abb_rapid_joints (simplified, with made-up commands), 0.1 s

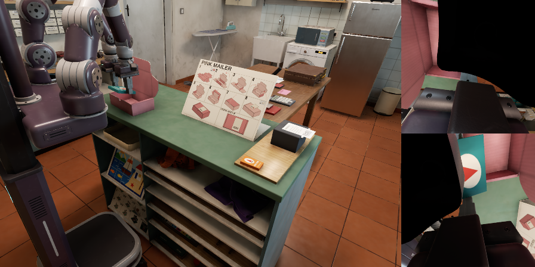R joints -39 29 7 110 -1 35 -50, 353 45 143, -1 -2 -100, 100 0 -1, 0. L joints -5 8 25 121 -2 26 -83, 350 168 143, 1 1 -100, -100 0 -1, 0. Torso joints 779. Base. Camera -208 -938 551, 64 58 -50, 69 -72 4
T_ROB_R: MoveAbsJ [-38.9,28.6,6.7,110.4,-0.9,35.3,-50.3], v10, fine, tool0;
T_ROB_R: g_MoveTo 0.0;
T_ROB_L: MoveAbsJ [-5.1,7.8,24.9,120.9,-1.8,25.9,-83.4], v10, fine, tool0;
T_ROB_L: g_MoveTo 0.0;
Set_torso [778.7];
Set_base [0.0,0.0,0.0];

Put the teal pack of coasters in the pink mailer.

T_ROB_R: MoveAbsJ [-38.9,28.5,6.7,110.3,0.0,34.8,-51.1], v80, fine, tool0;
T_ROB_L: MoveAbsJ [-5.2,7.8,24.9,120.9,-0.4,25.8,-84.5], v40, fine, tool0;
Set_base [-0.9,7.7,0.0];
